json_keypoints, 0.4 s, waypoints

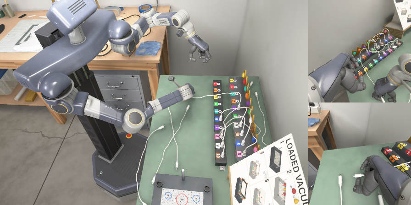R 353 305 33, -49 9 -86, 21 98 -1, 17, tips 17 25 106, 17 69 108, 6 44 74, -10 40 66, -21 40 60. L 440 351 260, 5 -26 -96, -98 -18 0, 17, tips 17 -25 107, 17 -69 107, 7 -44 74, -10 -40 66, -21 -39 59. Base. Camera 792 -530 1032, -41 53 -74, 85 51 -11
{"right": {"points": [412.3, 293.9, 136.9, 349.1, 287.2, 33.5, 356.7, 323.1, 33.0], "thumb": [16.8, 24.7, 106.3], "index": [17.0, 69.2, 107.6], "middle": [6.1, 43.6, 74.0], "ring": [-9.9, 40.1, 66.2], "little": [-21.1, 39.5, 59.6]}, "left": {"points": [434.8, 381.9, 376.1, 422.3, 347.6, 260.3, 458.6, 354.1, 260.4], "thumb": [16.9, -24.8, 106.5], "index": [17.3, -69.4, 107.5], "middle": [6.6, -44.0, 74.3], "ring": [-10.0, -40.2, 66.0], "little": [-21.1, -39.0, 59.5]}, "base": [0.0, 0.0, 0.000]}

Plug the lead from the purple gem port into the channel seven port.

{"right": {"points": [412.3, 302.7, 117.2, 349.8, 297.3, 13.3, 357.7, 333.4, 13.2], "thumb": [17.2, 24.5, 106.9], "index": [16.9, 69.0, 107.6], "middle": [6.1, 43.6, 74.1], "little": [-20.8, 39.6, 59.7]}, "left": {"points": [435.1, 380.9, 375.8, 422.2, 347.0, 259.9, 459.1, 353.5, 260.0], "thumb": [17.2, -24.4, 105.9], "index": [17.6, -70.2, 107.2], "middle": [6.6, -44.1, 74.4], "ring": [-10.1, -39.5, 65.7], "little": [-20.8, -38.9, 59.5]}}
